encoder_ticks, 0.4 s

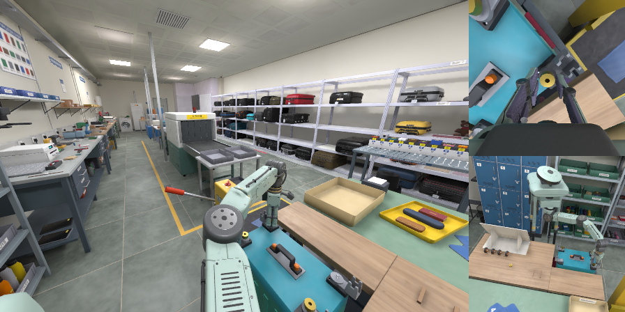R joints -54 103 92 55 -102 -95 -118, 817 291 52, 0 0 -100, 89 45 0, 32. Torso joints 620. Base. Head 37 17. Camera 230 56 536, 76 58 -29, 61 -80 0
1429,3218,3100,2678,887,962,701,32,620,0,0,2048,2472,2239

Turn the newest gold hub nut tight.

1432,3234,3132,2674,856,978,314,15,620,0,0,2048,2472,2239
